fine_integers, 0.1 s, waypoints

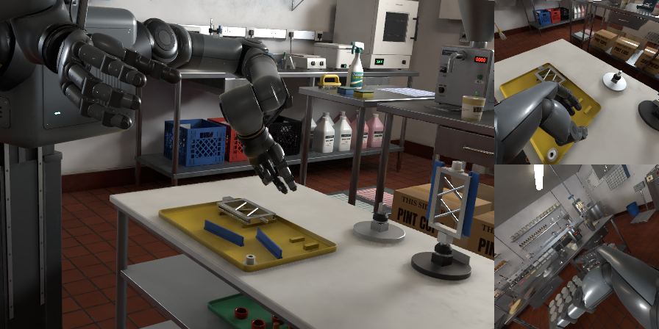R 511 -280 447, 91 32 -27, 32 -95 -4, 96, tips 17 -13 122, 29 106 123, 6 107 125, -18 107 121. L 389 330 175, 60 16 -78, 59 -75 30, 32, tips 17 -23 123, 26 -71 124, 6 -71 124, -13 -40 67. Base. Camera 940 -792 528, -49 84 -25, 85 52 7
51124,-28047,44747,-23088,-3479,-17480,9600,1684,-1268,12194,2906,10596,12350,560,10700,12461,-1797,10679,12108,38934,32972,17532,26890,10792,10012,3228,1688,-2255,12347,2576,-7140,12425,560,-7126,12448,-1311,-4029,6684,0,0,0

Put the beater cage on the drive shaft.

51100,-28047,44756,-23087,-3478,-17484,9600,1682,-1267,12195,2905,10593,12350,560,10697,12462,-1797,10676,12109,36023,34837,17544,25550,15201,9206,3282,1696,-2175,12368,2574,-7181,12417,560,-7068,12410,-1312,-4032,6723,18,0,-8
